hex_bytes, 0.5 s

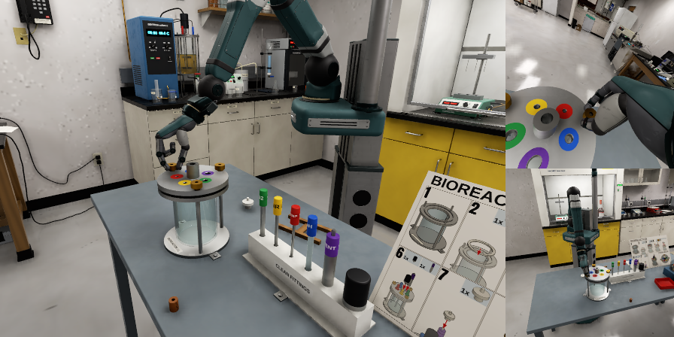R -212 274 752, 4 96 -29, -97 -3 -23, 6, tips 9 31 123, 17 60 124, 7 45 62. Base. Camera 478, 0 35 94, 100 -1 0

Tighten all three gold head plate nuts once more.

7FD8057FE7DF831839FFF800800800800800800800800800800800800
